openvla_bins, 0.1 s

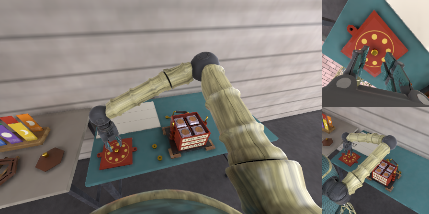R -261 208 682, 0 74 67, 79 -41 46, 44. Base. Head -10 41. Camera 695, 0 -75 -66

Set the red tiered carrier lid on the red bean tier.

128 130 130 128 128 128 99 128 128 128 128 128
